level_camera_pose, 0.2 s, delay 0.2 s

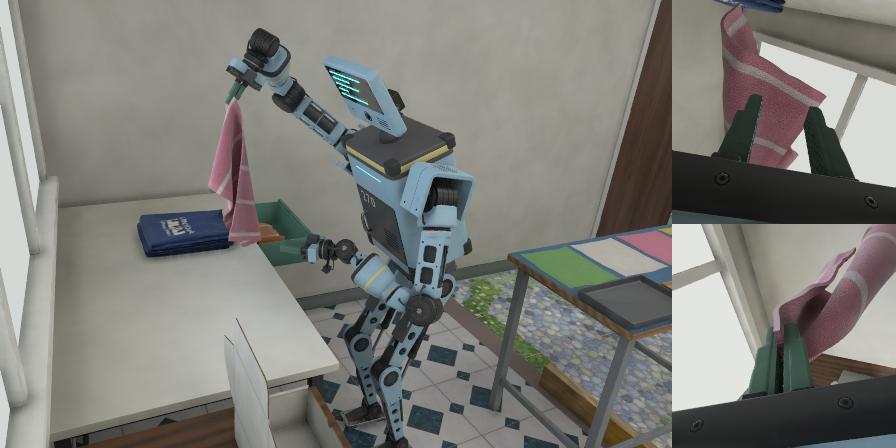R -308 351 1688, -48 84 -27, 75 55 36, 3. L -120 802 1613, -96 8 27, -27 0 -96, 38. Base. Camera 1769, 2 40 91, 100 -6 0
R423588672452584473575555536003 L470701653404508527473500404038 B500500500

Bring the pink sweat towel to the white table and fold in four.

R421588671452583473564555554001
